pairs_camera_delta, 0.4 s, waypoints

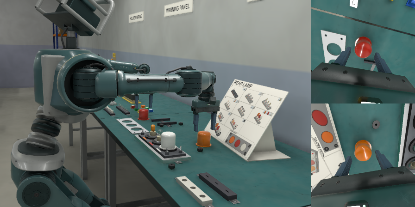R 206 103 1307, -2 98 19, -93 5 -37, 71. L -67 15 1736, -2 98 19, 93 -5 37, 70. Base. Camera 419, 2 -98 -19

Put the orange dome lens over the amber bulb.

R: position x=-1 y=+39 z=+8 | L: position x=-1 y=+38 z=+8 | base forward=+0 left=+0 turn_left=+0.0
